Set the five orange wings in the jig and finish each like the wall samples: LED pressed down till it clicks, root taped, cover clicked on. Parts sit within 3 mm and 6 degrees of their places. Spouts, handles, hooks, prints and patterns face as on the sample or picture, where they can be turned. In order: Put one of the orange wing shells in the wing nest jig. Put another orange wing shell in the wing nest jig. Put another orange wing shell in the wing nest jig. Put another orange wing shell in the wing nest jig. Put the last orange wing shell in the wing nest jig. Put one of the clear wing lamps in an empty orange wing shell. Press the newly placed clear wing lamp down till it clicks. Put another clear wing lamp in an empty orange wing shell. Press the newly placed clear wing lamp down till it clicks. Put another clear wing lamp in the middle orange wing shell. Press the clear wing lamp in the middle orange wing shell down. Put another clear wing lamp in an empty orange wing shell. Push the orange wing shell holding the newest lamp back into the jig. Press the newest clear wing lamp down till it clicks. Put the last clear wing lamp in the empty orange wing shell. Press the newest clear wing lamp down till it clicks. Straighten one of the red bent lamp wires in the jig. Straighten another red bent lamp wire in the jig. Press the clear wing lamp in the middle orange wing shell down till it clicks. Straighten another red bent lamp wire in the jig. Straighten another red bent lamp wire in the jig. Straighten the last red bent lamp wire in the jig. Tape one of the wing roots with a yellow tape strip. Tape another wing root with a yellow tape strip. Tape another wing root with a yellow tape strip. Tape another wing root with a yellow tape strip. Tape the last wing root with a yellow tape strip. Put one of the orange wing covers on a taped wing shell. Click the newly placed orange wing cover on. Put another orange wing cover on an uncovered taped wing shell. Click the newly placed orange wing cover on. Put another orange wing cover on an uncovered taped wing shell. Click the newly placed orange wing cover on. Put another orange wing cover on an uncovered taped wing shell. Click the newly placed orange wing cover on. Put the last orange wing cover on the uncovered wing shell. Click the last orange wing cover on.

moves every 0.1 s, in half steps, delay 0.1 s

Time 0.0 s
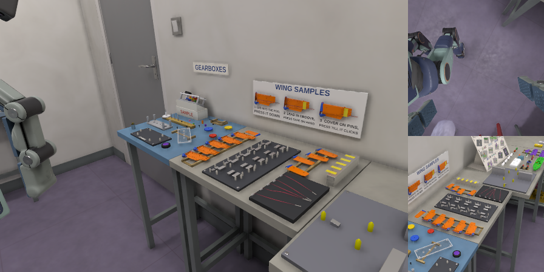C522 R447532299498600498599502490138e363443291

hold
R504500510
R512502525
R521504551500502500500
R530506573
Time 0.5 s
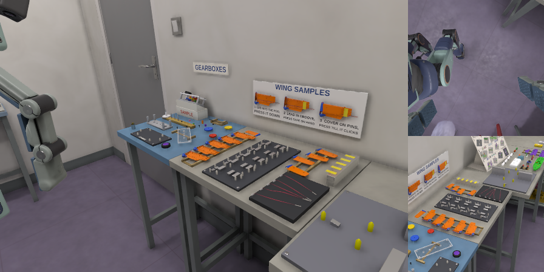C522 R448533302497600498599502490138e365442291

R535508590500502500500
R534508597501502499500
R531508600501504499500
R529506603
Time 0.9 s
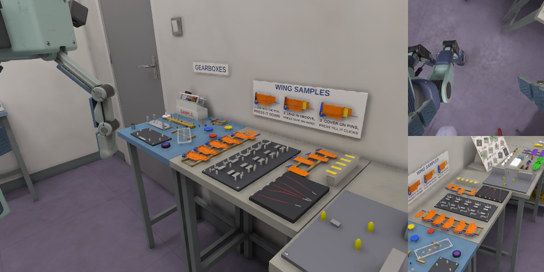C522 R455535322497600498599502488138e375437300

R522506604501502499500
R513508604503502497500
R505508605
R498508606501502499500
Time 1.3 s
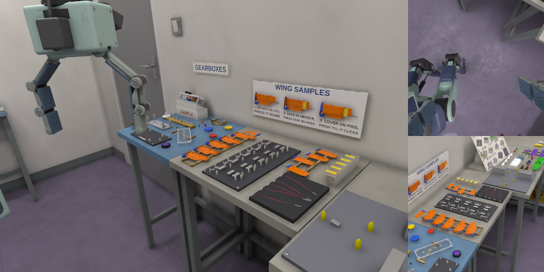C522 R459536345498600498599502486138e384433315

R489508606501504499500
R481506604
R473506599503502500500
R468508600503502500500
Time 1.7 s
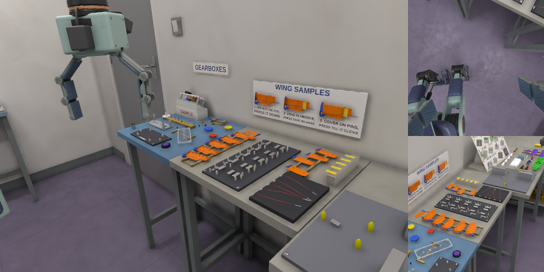C522 R455538368499600498599501484138e385430332

R462508600503502500500
R455506596503502500500
R448506591503502500500
R442506589503502500500e481502531
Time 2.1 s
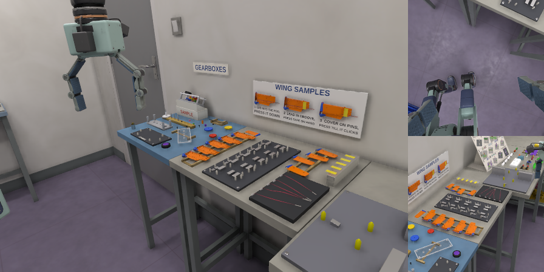C522 R446540389499600499598501482138e382430345

R438506584e478504531
R432508582503502500500
R428508575
R422506572501502501500
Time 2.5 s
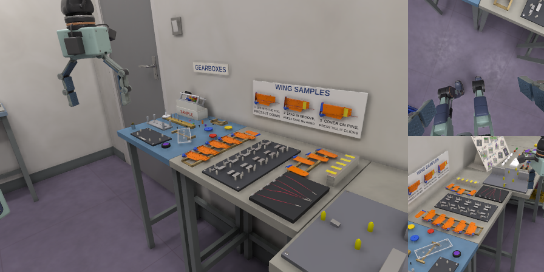C522 R432541407500600499598500480138e377431352

R418506568
R413506561501502501500
R409506551
R406506545501502501500e475502503
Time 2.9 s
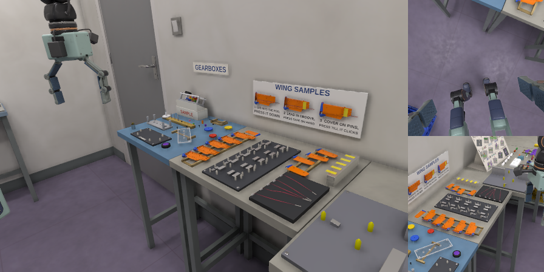C522 R413543421499600499598500479138e372432356

R402508541e470502505
R399508538500502500500
R400506534503502500500
R400506531501502501500
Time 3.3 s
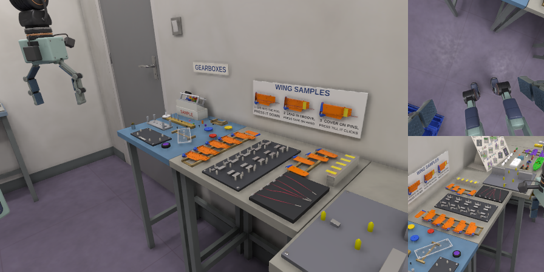C522 R391544430500600499597499477138e366433357

R404506527501502501500
R407506524501502501500
R422504517e469508506
R446502512
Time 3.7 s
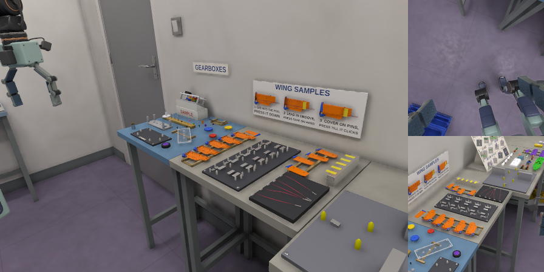C522 R370546435501600500597499475138e360434358

R468502508
hold
hold
hold
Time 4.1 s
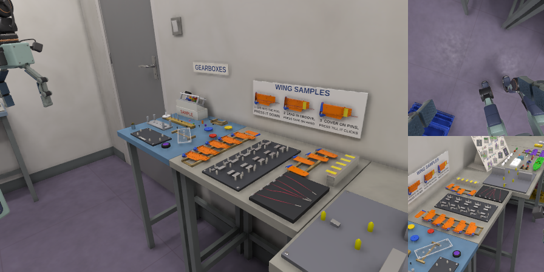C522 R365546436500600500597500475138e356435359

R500500500500502500500
hold
R500500500500500500500 B502497496
B506493491
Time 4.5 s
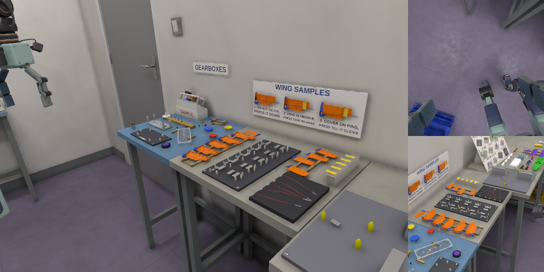C522 R365546436500600500597500475138e356435359

B511488484
B515483478
R501500501 B518479473
B521475468
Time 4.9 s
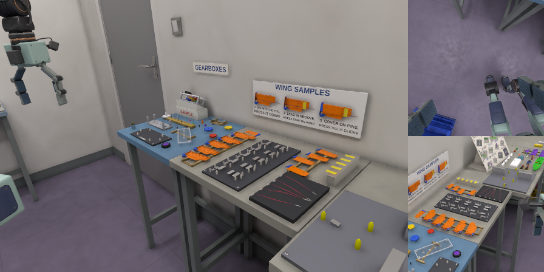C522 R378546440500600500595500470138e363435363

B524471463
B527468459
B529465456
B530463453
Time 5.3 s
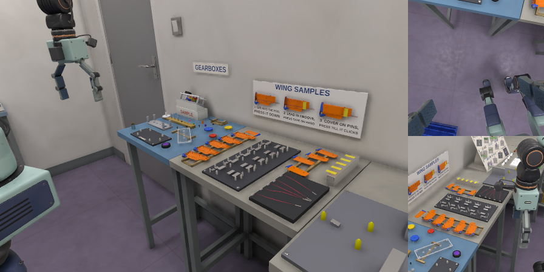C522 R406546446500600500591500459138e381435370

B531462451
B531462451
B531462451
B531462452
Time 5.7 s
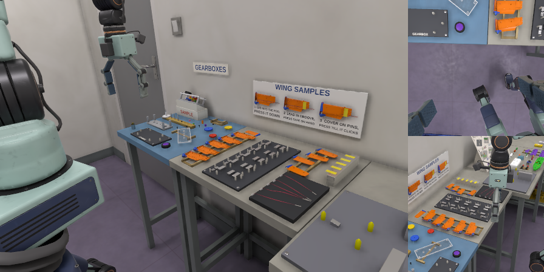C522 R443546449500600500584500446138e407435377

B530463453
B528465456
B526468459
B524471462
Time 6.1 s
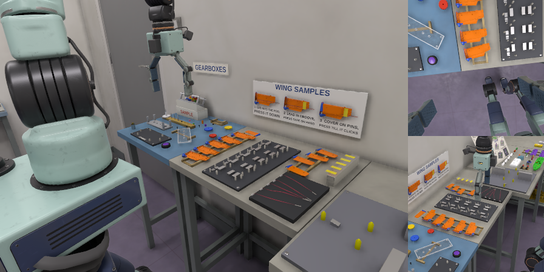C522 R478546446500600500575500434138e433435380

B522475466
B519479472
B515483478
B511487484
